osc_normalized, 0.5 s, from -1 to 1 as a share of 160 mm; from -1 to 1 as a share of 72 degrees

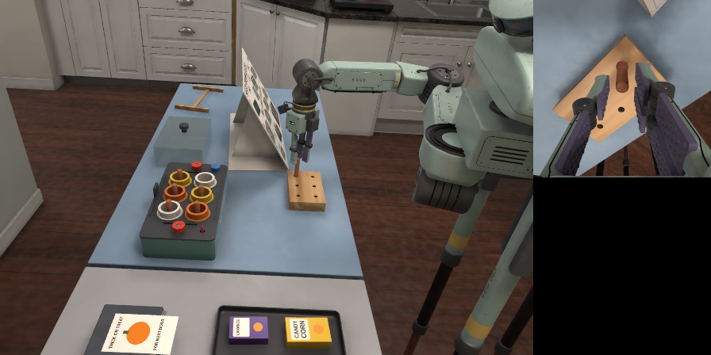R 568 -251 100, 0 0 -100, -51 -86 0, 26. Base. Camera 447 785 710, 17 -82 -55, -97 -23 5

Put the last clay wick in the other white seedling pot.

[0.001, -0.001, -0.036, 0.000, 0.002, 0.000, 0.90, 0.000, 0.000, 0.000]
